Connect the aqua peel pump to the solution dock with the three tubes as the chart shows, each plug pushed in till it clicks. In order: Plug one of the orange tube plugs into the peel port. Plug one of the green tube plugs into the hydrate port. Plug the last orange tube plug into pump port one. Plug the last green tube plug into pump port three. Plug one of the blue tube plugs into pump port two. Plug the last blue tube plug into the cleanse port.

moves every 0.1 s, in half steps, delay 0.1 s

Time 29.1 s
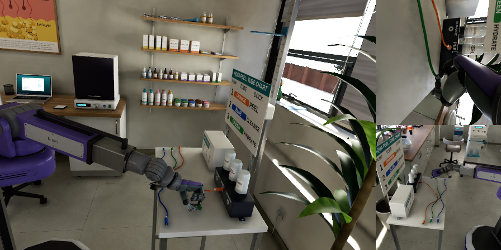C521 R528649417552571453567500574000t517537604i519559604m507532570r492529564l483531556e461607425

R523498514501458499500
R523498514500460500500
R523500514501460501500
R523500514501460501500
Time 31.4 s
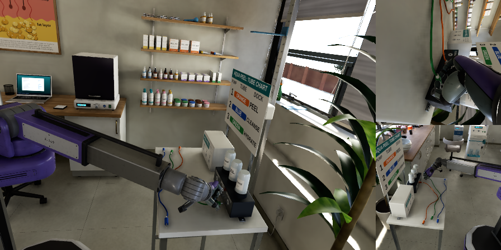C521 R547651427569572504495500600000t519536603i519560604m507532569r492529563l483531556e493609406

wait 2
R503498503499498499500
R510496504
R518496507500496500500
R521496510500494500500
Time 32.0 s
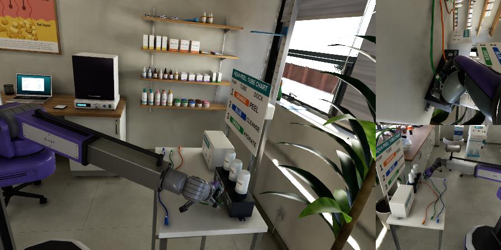C521 R548651427570572504494500600000t519536604i519560604m507532569r492529563l483531556e494609406

R520496508
R514496505
R511498503
R509500503
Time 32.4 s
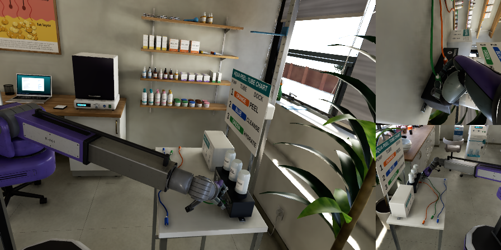C521 R553650429569572506491500600000t519536604i519560604m507532569r492529563l483531556e499609406

R509500503t500510495i502490494m500500501r499500500l501500501
R509498503t500512493i503488492
R510498501t500514491i503487491
R511500503t500516490i503486491
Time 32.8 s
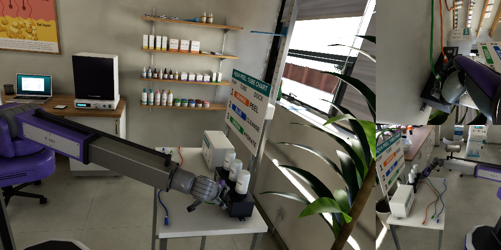C521 R554650429569572506491500600000t519536604i519559603m507532570r492528563l483531556e501609407

R511500503t501518489i504485490
R513500504t501520487i504483489
R516500504
R516500504
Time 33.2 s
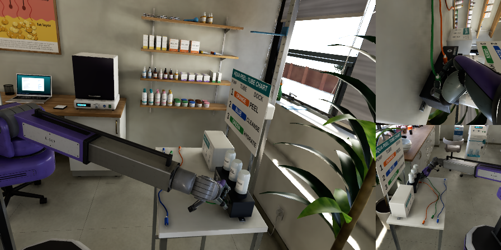C521 R555650429569572506491500600000t520536604i519558603m507532570r492528564l483531556e502609407

R517502503t500520486
R514500503
R516500504
R517502503
